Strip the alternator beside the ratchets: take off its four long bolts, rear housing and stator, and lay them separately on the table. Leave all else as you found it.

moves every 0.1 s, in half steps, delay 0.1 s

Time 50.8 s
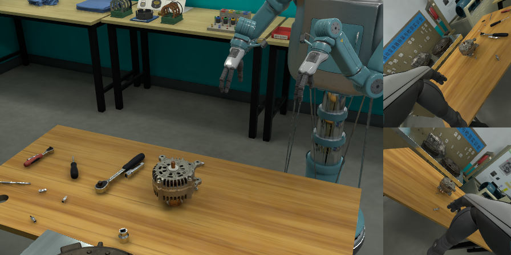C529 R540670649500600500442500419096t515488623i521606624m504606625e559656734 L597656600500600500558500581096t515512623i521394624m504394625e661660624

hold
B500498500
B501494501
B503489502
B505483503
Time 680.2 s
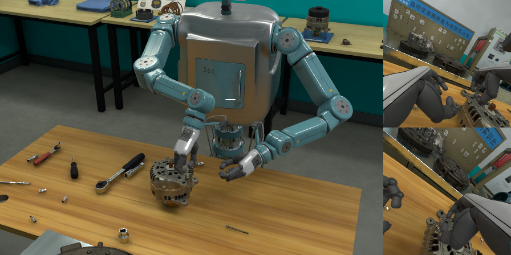C529 R496698542500600500442500418005t518532607i518562608m506543574e463645619 L520696540406532510511503599009t517471607i517436608m506457574e626678603

R500518500 L468496503507494534500
R500512500 L474500504507494527500
R500504500 L481500503504496520500
L488500501502498510500
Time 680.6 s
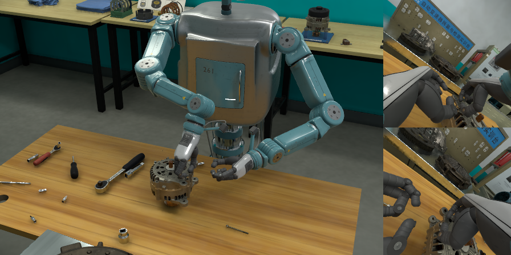C529 R496701542500600500442500418005t518532607i518562608m506543574e464646619 L514695541401510507507501600009t517471607i517436608m506457574e620683604

hold
L500500500502500501500
hold
hold
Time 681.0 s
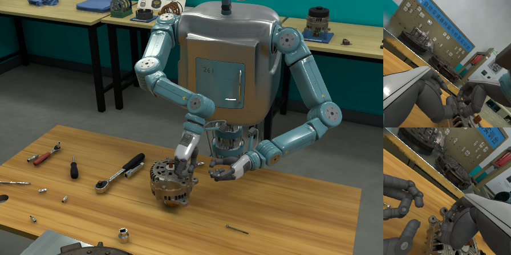C529 R496701542500600500442500418005t518532607i518562608m506543574e464646619 L513695541400507507507500600009t517471607i517436608m506457574e618684605

R500502500
R500506500
R500508500
R501508498
R501508498
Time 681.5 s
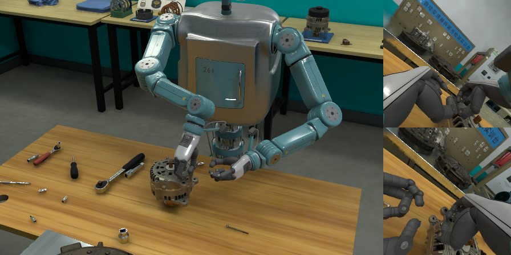C529 R496702542500600500442500418005t518532607i518562608m506543574e464647619 L513695541400507507507500600009t517471607i517436608m506457574e619684605

R500508500
R499506502
R500506500
R500508500
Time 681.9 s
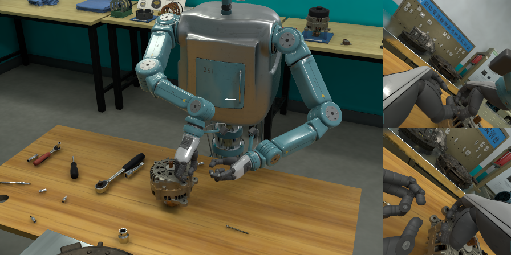C529 R496703542500600500442500418005t518532607i518562608m506543574e465648620 L513695541400507507507500600009t517471607i517436608m506457574e619684605

R500500500t499500500
hold
hold
hold
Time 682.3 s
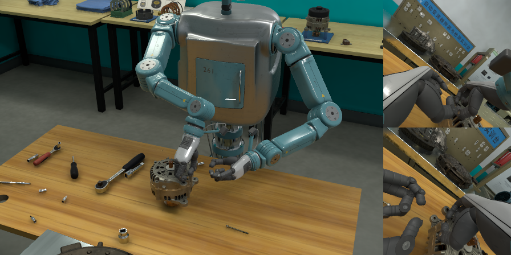C529 R496703541500600500442500418005t518533606i518562608m506543574e465648620 L513695541401507507507500600009t517471607i517436608m506457574e619684605

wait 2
Ri500499500
Rt500505500i500495500
R500502500
Ri500495500
R500504500t501497500i501495500
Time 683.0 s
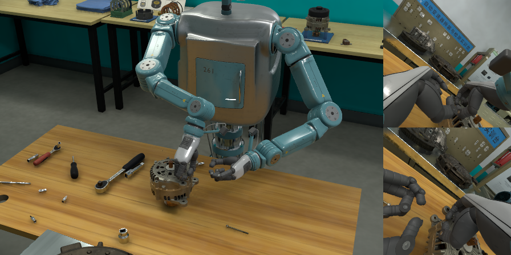C529 R496703542500600500442500418000t517536606i518558608m506543574e465648620 L513695541400507507507500600009t517471607i517436608m506457574e619684605

Rt500496500i501495500
Rt501501498i501496498
Rt501512494i502491493m500500498
Rt502519490i503485489m500500497
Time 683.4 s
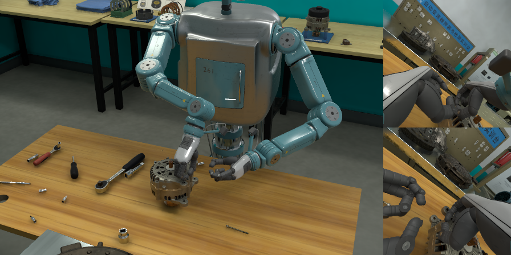C529 R496704541500600500442500418000t518534606i519554608m506543574e465648620 L513695541400507507507500600009t517471607i517436608m506457574e619684605

Rt502520489i503483488m500500497
Rt502520488i503482487m500500497
Rm500500497
Rm500500497
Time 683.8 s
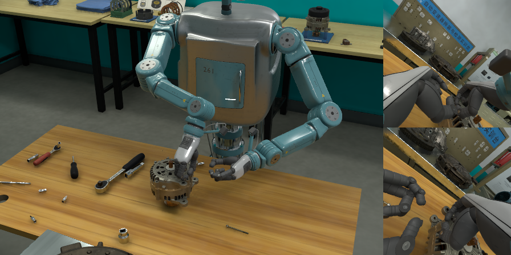C529 R496703541500600500442500418000t517535607i519554608m506543570e465648620 L513695541400507507507500600009t517471607i517436608m506457574e619684605

Rm500500497
R500502500
Rm500500497
hold
hold
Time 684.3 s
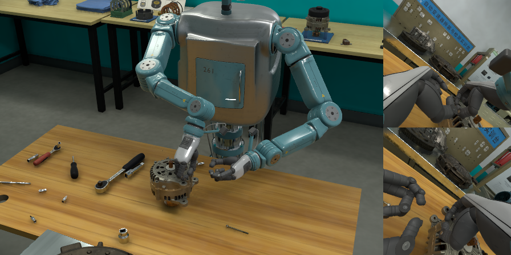C529 R496703541500600500442500418000t517535607i519554608m506544566e465648620 L513695541400507507507500600009t517471607i517436608m506457574e619684605

Rm500501498
R500500500
R500498500
R500496500t503519489i504483488m500501499
R500494500t502515492i503487491m500501498
R500492500t501511494i502490493
